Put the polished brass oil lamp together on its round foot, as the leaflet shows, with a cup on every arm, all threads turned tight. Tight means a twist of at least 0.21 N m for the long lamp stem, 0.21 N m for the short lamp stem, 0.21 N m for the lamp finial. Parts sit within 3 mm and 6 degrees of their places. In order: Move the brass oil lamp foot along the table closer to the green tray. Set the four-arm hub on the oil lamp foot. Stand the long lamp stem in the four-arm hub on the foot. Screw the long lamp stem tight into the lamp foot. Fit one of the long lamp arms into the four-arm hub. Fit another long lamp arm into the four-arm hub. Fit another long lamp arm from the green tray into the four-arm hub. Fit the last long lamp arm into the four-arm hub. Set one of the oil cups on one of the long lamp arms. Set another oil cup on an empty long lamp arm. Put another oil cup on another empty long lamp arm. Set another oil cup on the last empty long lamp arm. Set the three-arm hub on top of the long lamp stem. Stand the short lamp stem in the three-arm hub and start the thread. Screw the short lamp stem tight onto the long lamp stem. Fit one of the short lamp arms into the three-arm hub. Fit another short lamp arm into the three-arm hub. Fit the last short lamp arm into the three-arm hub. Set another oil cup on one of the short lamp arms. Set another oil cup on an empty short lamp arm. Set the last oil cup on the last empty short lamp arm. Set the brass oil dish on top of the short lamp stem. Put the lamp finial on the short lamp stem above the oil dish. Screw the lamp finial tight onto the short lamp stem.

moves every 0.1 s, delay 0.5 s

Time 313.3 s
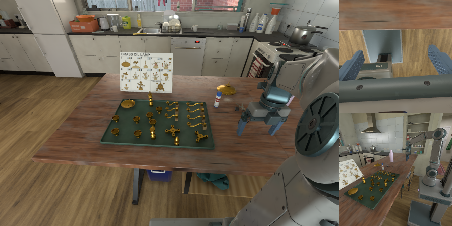C541 R578604343500600500600500501110e541522267

hold
B499500497
B497500490
B493500478
B489500466
R501500499 B485501454
B482501445
B479501437
B477501431
B474502423
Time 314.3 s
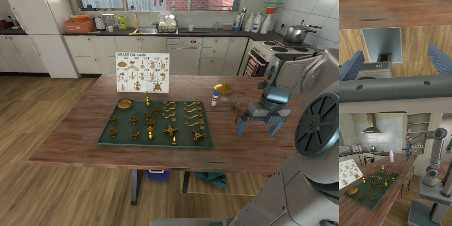C541 R578604343500600500600500502110e540522267

R501500499 B473502417
B471502414
B471502414
B471502412
B472503413
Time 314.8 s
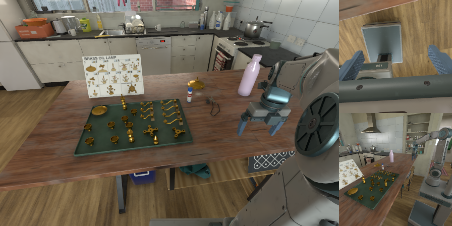C541 R578604343500600500600500502110e540522268

B472502416
B473502421
B475502428
B478502432
R500500501 B481502442
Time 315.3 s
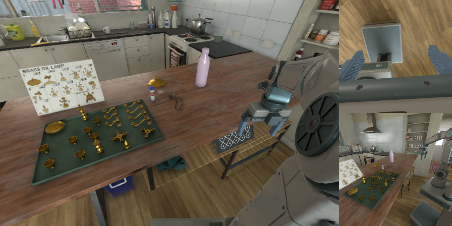C541 R578604343500600500600500502110e540522269

R499500501 B484501452
B487501463
B491501474
B495501484
R499500501 B500501494
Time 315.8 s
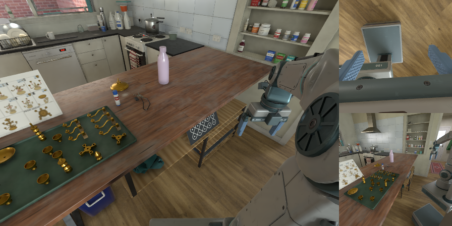C541 R578604343500600500600500502110e541522267

B510501499
B524501500
B539501499
B551500496
B560500496
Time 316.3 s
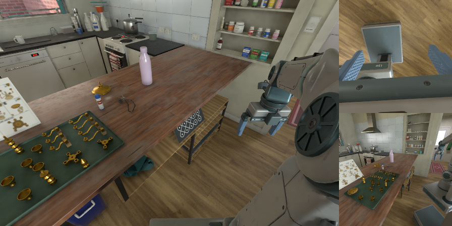C541 R578604343500600500600500502110e541522267

B566500497
B568500499
B565500499
B559500499
B550500499
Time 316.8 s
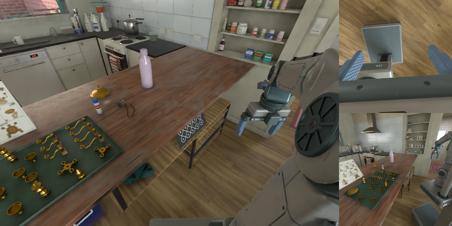C541 R578604343500600500600500502110e541522267

B538500499
B524500498
B510500500
B504500507
B505500520
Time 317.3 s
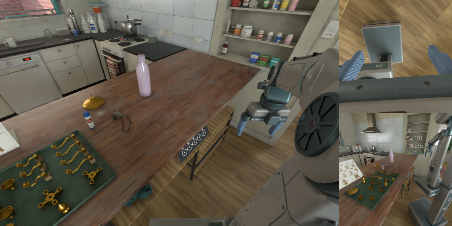C541 R578604343500600500600500502110e541522267

B511500534
R499501502 B517500545
R499500501 B521501554
B524501562
B527501570
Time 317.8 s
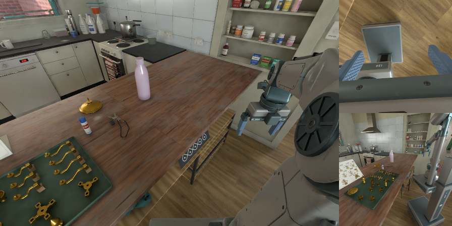C541 R578604343500600500600500502110e541522267

R499500500 B530502575
B532502581
B533502584
B534502585
B534502586
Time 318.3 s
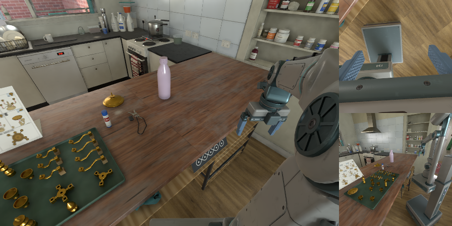C541 R578604344500600500600500502110e541522266

B533502585
B531502580
B529502575
B526502567
B523501558
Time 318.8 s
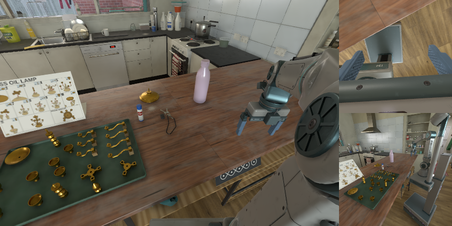C541 R577604343500600500600500502110e541522265

B519501547
B515501536
R501500499 B510501526
B505500514
hold
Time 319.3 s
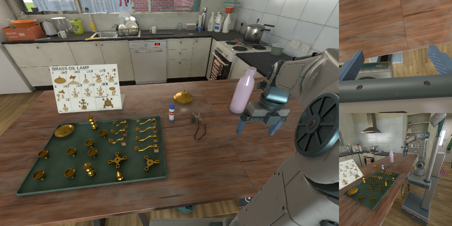C541 R577604343500600500600500502110e541522266

R501499499
hold
hold
R500499502500500500460
R498496512502500500460
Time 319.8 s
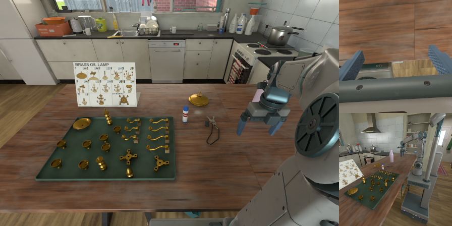C541 R578604343500600500600500502110e541522267

R495494526505500500460
R492496545508500500480
R490499559511500500500
R489503568513500500500
R488505570513500500500
R488507569513499500500
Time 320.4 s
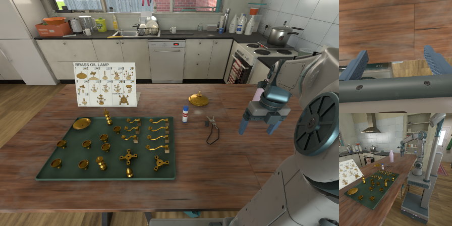C541 R578603345500600501600500501080e541522268

R489509570514499500500
R489510569514500500500
R489510569514500500500
R488512569514500500500
R489514569514500501500
